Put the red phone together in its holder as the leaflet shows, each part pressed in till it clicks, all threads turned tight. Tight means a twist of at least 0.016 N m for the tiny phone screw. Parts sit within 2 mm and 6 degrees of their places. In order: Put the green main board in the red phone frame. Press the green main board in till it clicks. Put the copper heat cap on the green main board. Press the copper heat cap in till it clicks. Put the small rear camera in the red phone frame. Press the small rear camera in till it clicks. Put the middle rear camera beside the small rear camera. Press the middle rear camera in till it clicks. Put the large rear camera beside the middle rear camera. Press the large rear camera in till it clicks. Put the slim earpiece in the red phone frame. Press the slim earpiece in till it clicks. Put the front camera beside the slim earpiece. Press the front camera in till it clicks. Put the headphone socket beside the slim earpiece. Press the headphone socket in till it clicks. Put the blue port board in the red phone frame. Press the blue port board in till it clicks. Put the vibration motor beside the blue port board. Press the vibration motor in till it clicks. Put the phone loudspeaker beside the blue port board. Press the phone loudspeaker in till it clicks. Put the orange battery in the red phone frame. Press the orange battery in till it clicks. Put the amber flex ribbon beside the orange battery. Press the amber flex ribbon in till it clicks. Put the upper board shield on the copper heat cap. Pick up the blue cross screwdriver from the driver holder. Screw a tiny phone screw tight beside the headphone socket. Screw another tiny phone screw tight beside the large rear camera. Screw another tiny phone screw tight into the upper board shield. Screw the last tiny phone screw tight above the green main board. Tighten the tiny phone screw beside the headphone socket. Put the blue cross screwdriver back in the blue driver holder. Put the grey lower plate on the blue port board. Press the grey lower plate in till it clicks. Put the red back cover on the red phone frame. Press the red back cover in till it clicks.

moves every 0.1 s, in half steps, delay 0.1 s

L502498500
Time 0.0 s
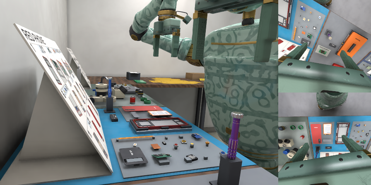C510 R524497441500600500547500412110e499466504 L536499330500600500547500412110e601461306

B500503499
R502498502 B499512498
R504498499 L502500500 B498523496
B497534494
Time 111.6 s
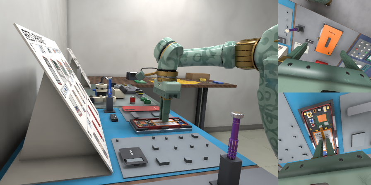C510 R523549406500600501473499596003e537498476 L559499287500600500541500409110e622461257

hold
R502502502
R502518502
R502530502
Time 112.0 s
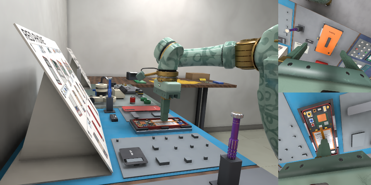C510 R523550406500600501473499596000e537498476 L559499287500600500541500409110e622461257

R502524502
R504526501
R502514500
R500504500
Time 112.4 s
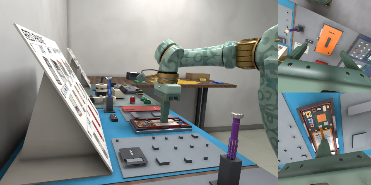C510 R523551406499600500473499596000e537499477 L559499287500600500541500409110e622461257

R500502500
hold
hold
hold
R500492500
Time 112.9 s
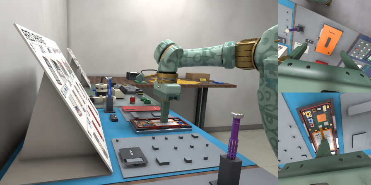C510 R523551406500600501473499596000e537499476 L559498287500600500541500409110e622461257

R499482496500498500540
R490478475500480500540
R480478450500460500540
R469480426500440500527
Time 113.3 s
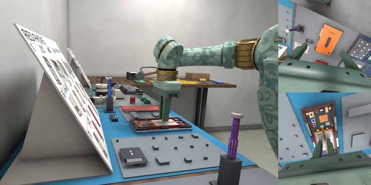C510 R522548404500600501467499594031e536498474 L559498287500600500541500409110e622461257

R462484409500426500500
R459488403498420500500
R459494401498420500500
R459500401498420500500
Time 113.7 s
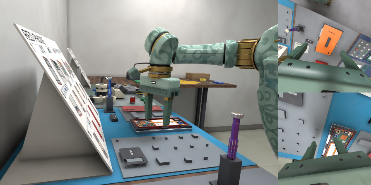C510 R514545386500600501425499566058e527494456 L558499287500600500541500409110e622461257

R459504401498420502500
R459510403498420502500
R460516405498420500500
R466520418498432500500
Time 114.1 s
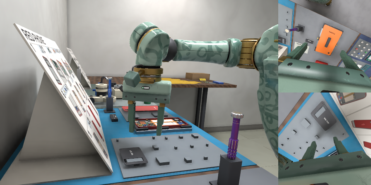C510 R505546365500600501401500512058e524490433 L558499287500600500541500409110e622461257

R474520437498448502500
R485512466498472502500
R494504489498490502500
hold
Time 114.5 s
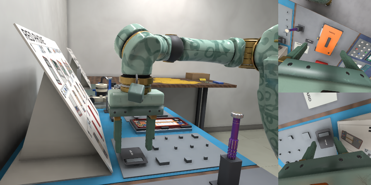C510 R498550352500600501403500474058e526490417 L558499286500600500541500409110e622461257

hold
R502506500
R502512500
R502514502
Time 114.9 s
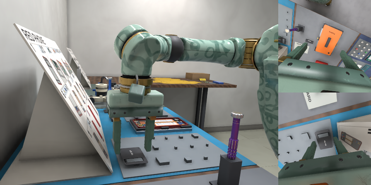C510 R498550351499600501404499473058e526490417 L559499287500600500541500409110e622461257

R502510502
R500506500
R500502500500502500497
hold
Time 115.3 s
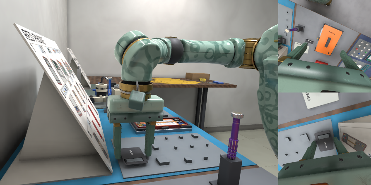C510 R498553351499600501404499473058e526492417 L559499287500600500541500409110e622461257

R502500502500500500497
R502500502500500500497
R500498500500500500497
R500498500500500500497
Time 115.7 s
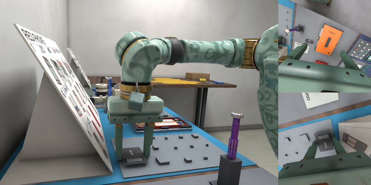C510 R499553351499600501404499474052e526492417 L559499287500600500541500409110e622461257

R502498500500500500497
hold
R502498500500500500497
hold
hold
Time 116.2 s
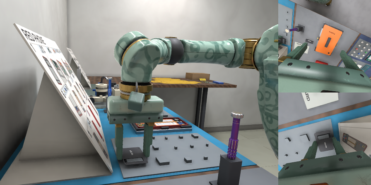C510 R499553351499600501403499474050e526492417 L558499287500600500541500409110e622461257

R500484502
R501470506
R504468530
R509474557
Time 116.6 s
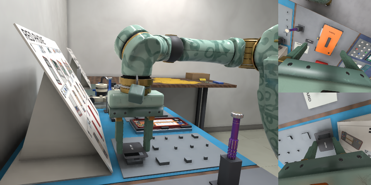C510 R499549352499600501404499474050e526490418 L559499286500600500541500409110e622461257

R511478585
R515482603e494496608
R517488611
R515496613
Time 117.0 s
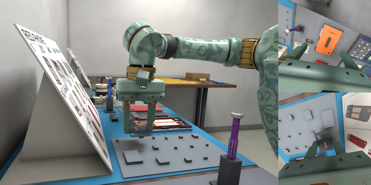C510 R502545371499600500403499474050e524488436 L559499287500600500541500409110e622462257

R517502613
R516510609
R514516593
R511518573
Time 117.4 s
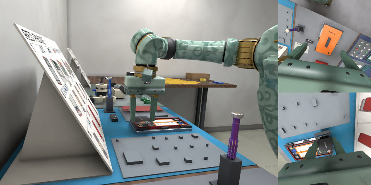C510 R505546394499600500403499474050e528488459 L559498287500600500541500409110e622462257

R506512542
hold
hold
R502498500
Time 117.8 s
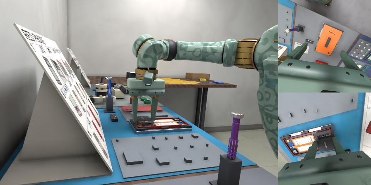C510 R506549401500600500403500474050e532489468 L559499287500600500541500409110e622462257

hold
R502502500500498500500
R500506500
R500508500
R500506500
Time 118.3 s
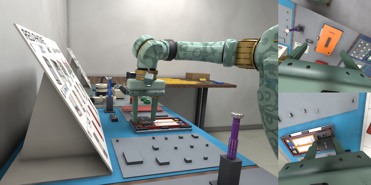C510 R507549401500600501404500473050e532489468 L558499287500600500541500409110e622462257

hold
R502500500500500500504
R502500500
hold
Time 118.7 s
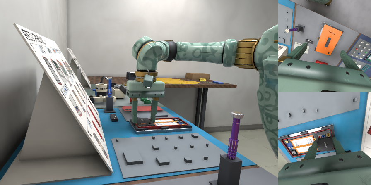C510 R506550401500600501404500473054e532490468 L558499287500600500541500409110e622462257

hold
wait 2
R500494500
R500492502
R501494504
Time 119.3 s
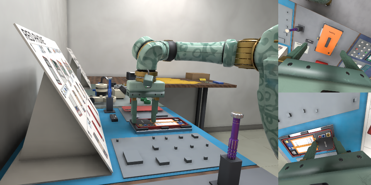C510 R506550401500600501404500473054e532490468 L558499287500600500541500409110e622462257

R499498508500500500460
R499498506500500500460
R500498502500500500460
R502498500500500500485
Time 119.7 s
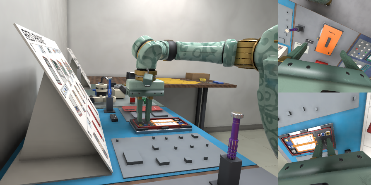C510 R506549402500600501404500473014e532489469 L558499287500600500541500409110e622462257

hold
hold
R500500502
R500508502
R502516502
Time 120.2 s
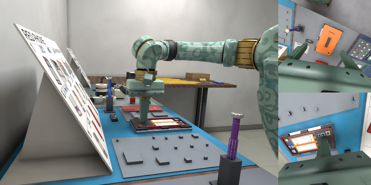C510 R506550402500600501404500473000e532489469 L559499287500600500541500409110e622462257

R502510500
R502502500
R500502500
hold
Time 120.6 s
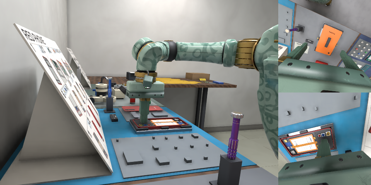C510 R506551402500600501404500473000e532490469 L559499287500600500541500409110e622462257

hold
R500494500
R500486502500498500532
R502480512500492500500
R500480524500484500500
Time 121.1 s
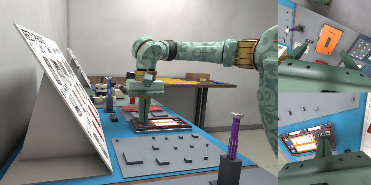C510 R506549403500600501404500472018e532489469 L558499287500600500541500409110e622462257

R486480544500476500500
R471476561500470500500
R456474571500468500500
R445474577500466500500
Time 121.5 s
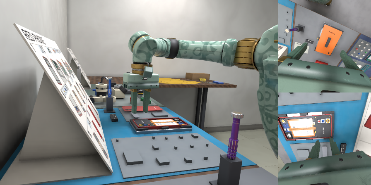C510 R502544413500600500411500454032e536487475 L558499287500600500541500409110e622462257

R433474583500466500500
R426476586500468500500
R425480582500472500500
R433482567500478502500
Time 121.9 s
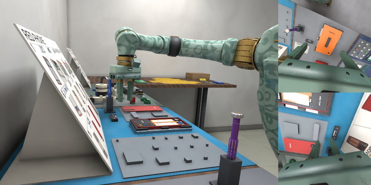C510 R487539431500600500425500434032e540484480 L559499287500600500541500409110e622462257

R459490538502488502500
R486496512
hold
R500498500
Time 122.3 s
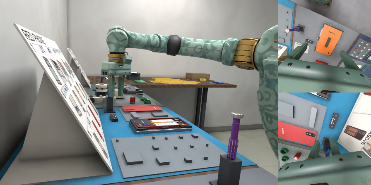C510 R480538439500600501430501428032e539483479 L559499287500600500541500409110e622462257

R498498502
R490500512
R479502521
R474504526
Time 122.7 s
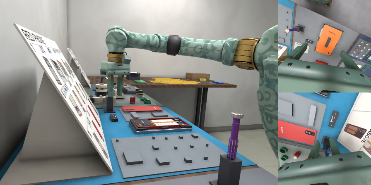C510 R479538440500600501430501429032e539483479 L559499287500600500541500409110e622462257

R476502526
R481500521
R486500514500500502468
R493500507
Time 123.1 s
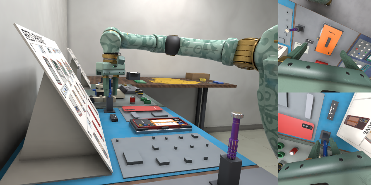C510 R474538445500600501430501428032e538483478 L558499287500600500541500409110e622462257

hold
hold
hold
hold
R500484502
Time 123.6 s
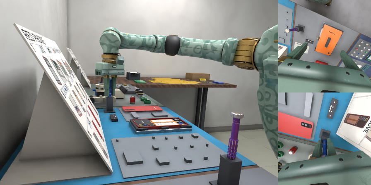C510 R473539446500600501430500428018e538483477 L559499287500600500541500409110e622462257

R500468502
R502448500
R502434500
R500432500
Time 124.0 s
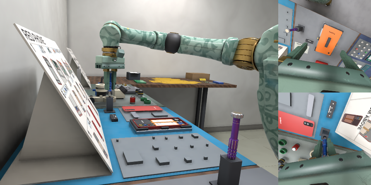C510 R473531446499600501430500429018e538481477 L558499287500600500541500409110e622462257

R502442498
R503462495
R504480489
R512494470
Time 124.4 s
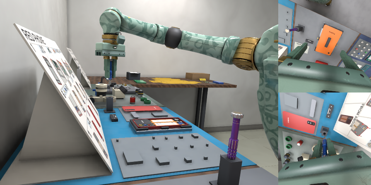C510 R473520445499600501430500429018e538475475 L559499287500600500541500409110e622462257

R517506449
R518518443500502498500
R520532442
R522546432498504500500
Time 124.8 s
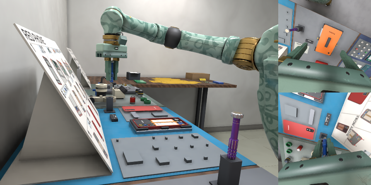C510 R476523435500600501429501429018e536476473 L559499287500600500541500409110e622462257

R527552421
R526548427500504500500
R520536442
R509520468498502500500
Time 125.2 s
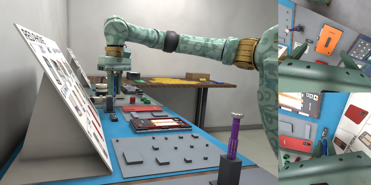C510 R481533419500600501428501431018e533480469 L558499287500600500541500409110e622462257

hold
hold
hold
R502504502500500500508
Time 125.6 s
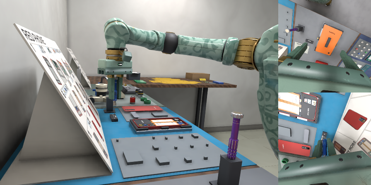C510 R481535417500600500427500432018e532482467 L558498287500600500541500409110e622461257

R502512502
R502512500
R502508500
R502510500
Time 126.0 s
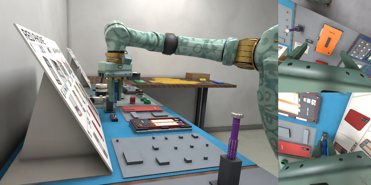C510 R481537417500600500427500432018e532483467 L558499287500600500541500409110e622462257

R500514502
R500520502
R500524502502500500508
hold
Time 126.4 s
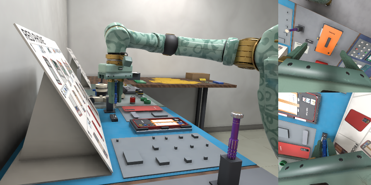C510 R481539417499600500427500432019e532484467 L559499287500600500541500409110e622462257

R500510502500500500510
hold
hold
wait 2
R502504502500500500497
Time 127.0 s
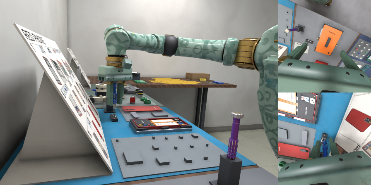C510 R481540417499600500427500431029e532484468 L559499287500600500541500409110e622462257

hold
R500504500500500500497
hold
R502504502502500500497
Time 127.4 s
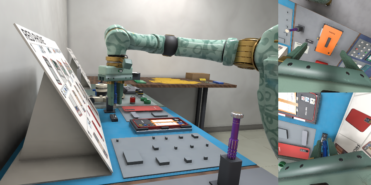C510 R481540417499600500427499432023e532484468 L559499287500600500541500409110e622462257

R502504502
hold
R500506500500500498497
hold
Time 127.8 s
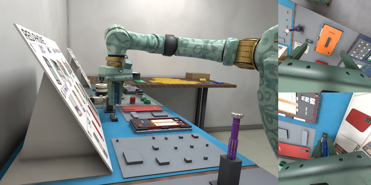C510 R481540417499600501427500432017e532484468 L559499287500600500541500409110e622462257

R500504502500500500497
hold
R500502500500500500497
hold
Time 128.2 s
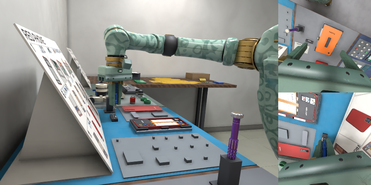C510 R481541417500600501427501432014e532484467 L559499287500600500541500409110e622462257

hold
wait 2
R500496500498500502500
R500494500
R500490500
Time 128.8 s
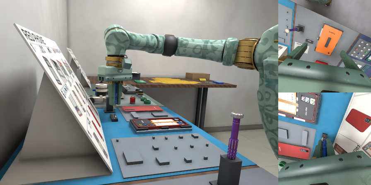C510 R481540417500600500427500432014e532484467 L558499287500600500541500409110e622462257

R502486500
R502486500
R502488502
hold
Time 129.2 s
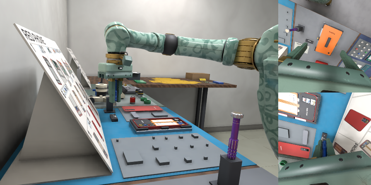C510 R481538416499600500427500432014e532483468 L559498287500600500541500409110e622462257

hold
hold
R519492491500478500493
R539486480500454500493
R559484473500436500493
